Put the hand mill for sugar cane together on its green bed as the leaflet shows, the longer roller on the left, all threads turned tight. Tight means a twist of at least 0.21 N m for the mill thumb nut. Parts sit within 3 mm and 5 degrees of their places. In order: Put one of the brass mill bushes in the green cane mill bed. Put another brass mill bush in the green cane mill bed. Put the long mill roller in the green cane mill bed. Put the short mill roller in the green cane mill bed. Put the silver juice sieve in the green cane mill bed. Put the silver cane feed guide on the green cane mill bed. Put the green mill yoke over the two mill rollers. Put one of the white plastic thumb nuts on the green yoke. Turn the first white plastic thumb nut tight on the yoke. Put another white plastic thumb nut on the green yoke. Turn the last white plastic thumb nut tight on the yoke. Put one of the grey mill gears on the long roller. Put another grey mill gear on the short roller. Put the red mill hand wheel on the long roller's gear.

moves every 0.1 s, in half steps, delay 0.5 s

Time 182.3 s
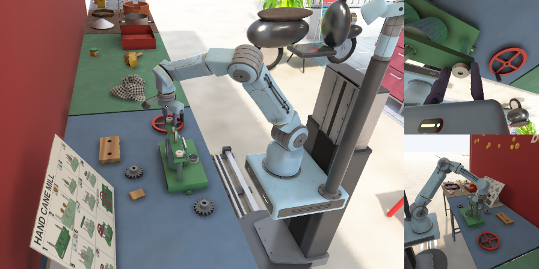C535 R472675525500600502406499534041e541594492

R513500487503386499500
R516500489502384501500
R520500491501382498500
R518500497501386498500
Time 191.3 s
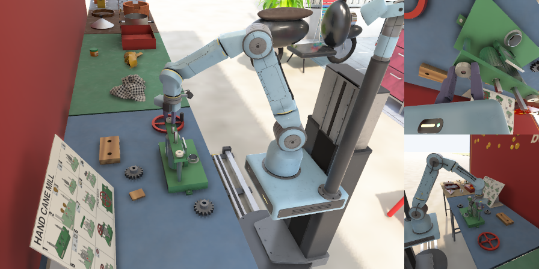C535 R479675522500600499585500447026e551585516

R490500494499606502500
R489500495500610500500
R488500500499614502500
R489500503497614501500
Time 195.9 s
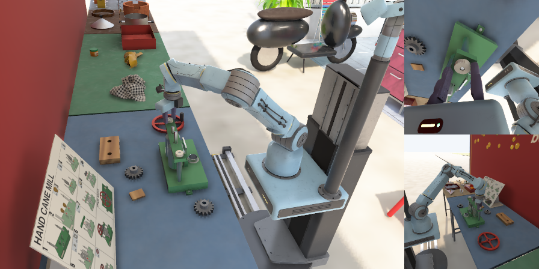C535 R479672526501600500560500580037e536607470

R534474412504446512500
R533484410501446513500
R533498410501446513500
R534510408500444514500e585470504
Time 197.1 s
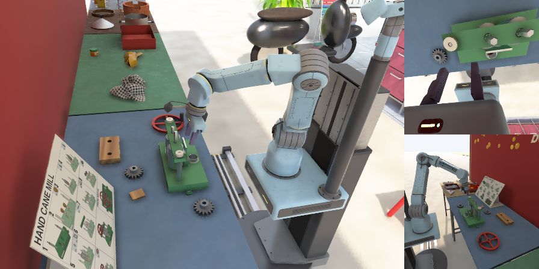C535 R499666474477597490457499590046e585587466

R521582444494468506500
R520582449494470506500
R517574458495476504500
R513562468496480502500
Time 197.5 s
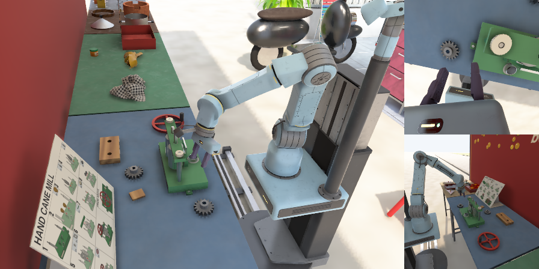C535 R505680459476594478431499573046e586586469

R508544479497488501500
R505526489497494501500
hold
R500502500
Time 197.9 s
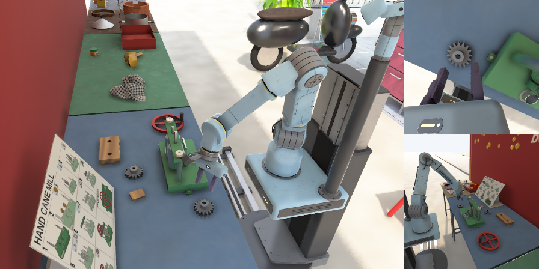C535 R509695449477593470419499559046e578589465

hold
hold
R499506497500510500500
R499512494498520499492e509514475
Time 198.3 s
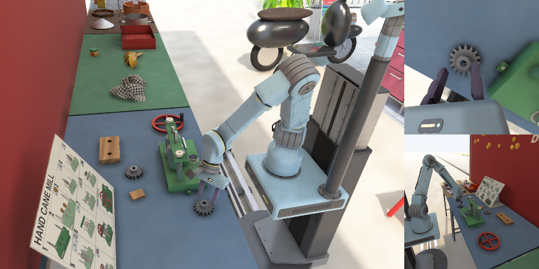C535 R510702446479592468415499553046e574592462

R499522494498524499500
R499530497500520500500
R500528500500512500500
R501522498500504500495
R501510498
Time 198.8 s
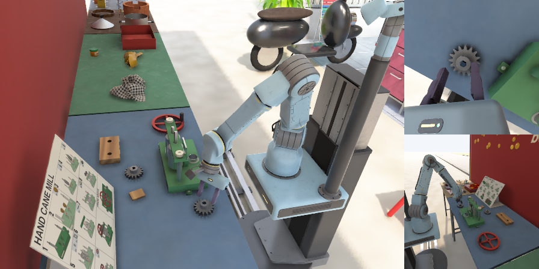C535 R510702446477592468418499558046e574593460

R505502496
hold
R501500498
R500500500500500500483
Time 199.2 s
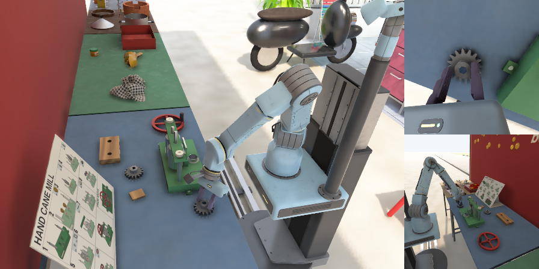C535 R510709446474592471426500567033e574597454

R500500500
hold
hold
hold
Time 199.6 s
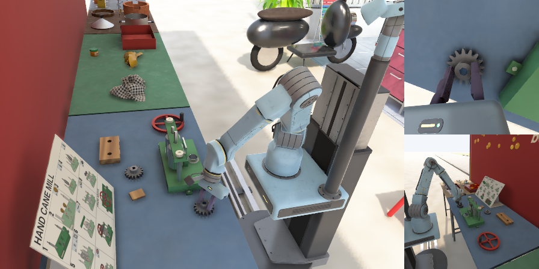C535 R511709445474592471426500567033e574597454

hold
R500492500
R499480502
R495458508500504500500
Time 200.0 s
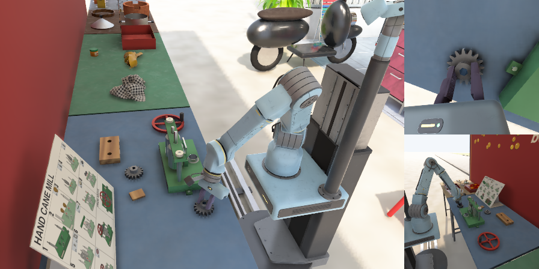C535 R511709445474592471426500567027e574597454

R490440515500506500500
R488418523500508500500
R485406528500510500500
R482400533500512500500e544468546
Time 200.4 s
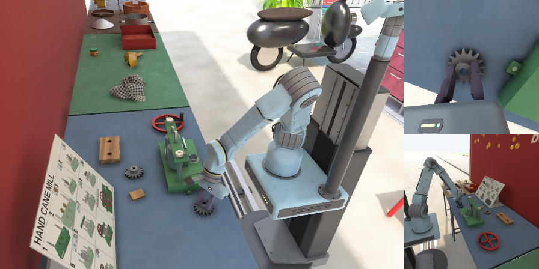C535 R511708445474592471426500567027e575596455

R478400536500514500500e543476537
R477402540500516500500
R473404547500518500500
R468414555500520500500
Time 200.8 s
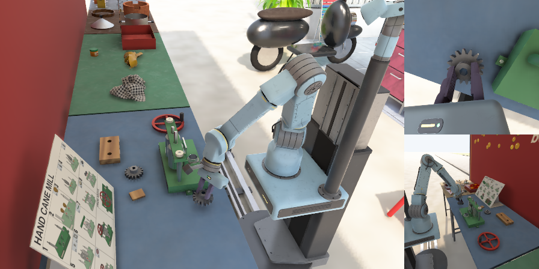C535 R508693449472592473429500570027e581587467

R461424565500524500500
R455438576500528500500
R451454582500530500500
R446468589500532500500
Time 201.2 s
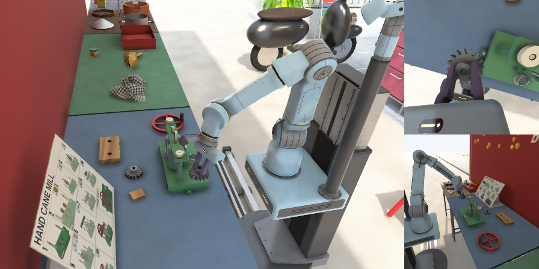C535 R504672457470592476437500578027e590582475

R449480589500532500500
R459496573502528501500
R469508554502520501500
R483512532500512500500
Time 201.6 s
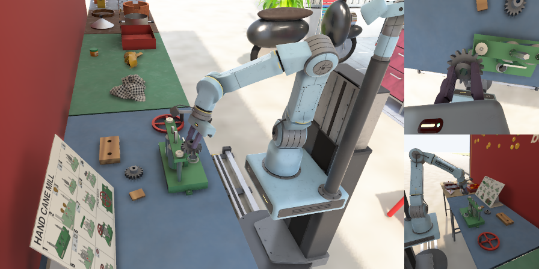C535 R495657471466592482452500588027e588582476

R492510516
R500506504
hold
hold
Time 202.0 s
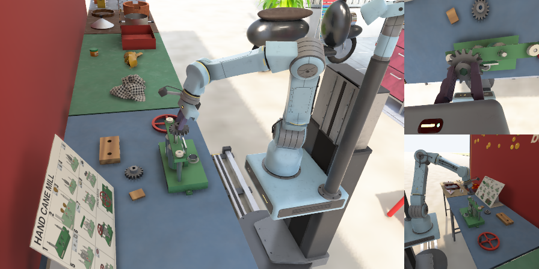C535 R484655490463592491474499596027e579584474

hold
R500500500
R500502500
R501506498
